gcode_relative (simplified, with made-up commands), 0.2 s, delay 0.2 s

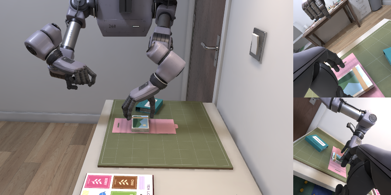R 550 -190 127, 8 25 -97, 30 92 26, 25, tips 15 19 109, 23 74 110, 5 44 74, -11 40 66, -27 37 59. L 640 15 55, 0 0 -100, 14 99 0, 69, tips 15 -4 125, 24 -88 126, 5 -87 125, -14 -87 121, -36 -83 110. Base. Camera 1534 -102 512, -91 14 -40, 14 99 3

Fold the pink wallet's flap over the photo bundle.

T1 G91 G1 X0.0 Y0.0 Z0.0 A0.0 B0.0 C0.0 S24.8
T2 G91 G1 X-0.2 Y-0.2 Z1.5 A0.0 B0.0 C0.0 S96.0
T2 M100 (thumb) -0.1 6.3 -2.0
T2 M100 (index) 0.6 -6.0 -0.9
T2 M100 (middle) 0.0 -6.3 0.1
T2 M100 (ring) -0.7 -8.7 0.7
T2 M100 (little) -1.7 -6.9 -3.3
